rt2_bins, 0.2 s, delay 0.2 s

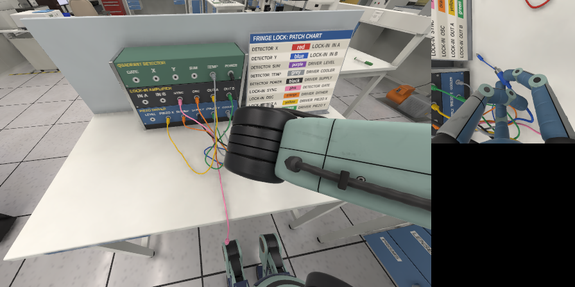R 333 27 959, 52 -41 -74, -61 43 -67, 19, tips 0 29 108, 11 2 144, -12 1 144. Base. Head -9 49. Camera 98 198 1276, 65 -10 -75, -15 -99 0

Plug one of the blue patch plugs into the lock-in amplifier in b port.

0 129 161 138 129 129 156 248 128 128 128 127 127 128 129 127 128 128 128 128 128 128
